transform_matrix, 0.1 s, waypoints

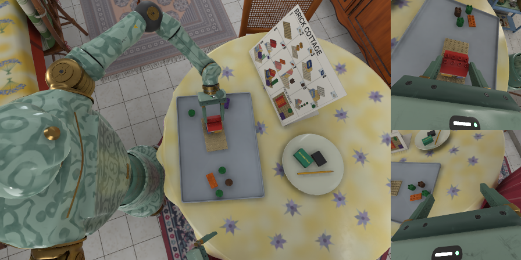R 464 -296 165, 72 26 -64, 34 -94 0, 110. L 490 209 91, 8 -75 -66, -99 -11 0, 62. Base. Camera 384 -83 1039, 2 25 -97, 100 -6 1
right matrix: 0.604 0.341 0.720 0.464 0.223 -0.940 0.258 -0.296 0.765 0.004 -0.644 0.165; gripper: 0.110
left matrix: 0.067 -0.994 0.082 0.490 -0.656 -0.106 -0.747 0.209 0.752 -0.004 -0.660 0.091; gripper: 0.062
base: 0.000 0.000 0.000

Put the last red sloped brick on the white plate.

right matrix: 0.606 0.339 0.720 0.464 0.221 -0.941 0.257 -0.297 0.764 0.003 -0.645 0.165
left matrix: 0.073 -0.994 0.083 0.491 -0.653 -0.110 -0.749 0.206 0.754 0.001 -0.657 0.089; gripper: 0.053
base: 0.001 0.000 0.001
